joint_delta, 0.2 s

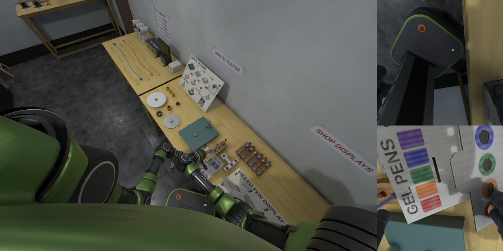R joints -58 0 79 -59 -91 -72, 390 3 111, 29 -18 -94, -68 66 -33, 126, tips 0 -73 145, 12 71 147, -12 70 147. L joints 5 -10 74 52 -69 103, 314 128 10, -29 -25 -93, 54 -84 6, 126, tips 0 75 145, 12 -74 147, -12 -74 147. Torso joints 831. Base. Camera 94 17 1020, 48 13 -87, 26 -97 0

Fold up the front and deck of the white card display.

R533502493524529451499t500498500i500502500m500501501 L485503492472515527492t500479506m500500500 T499
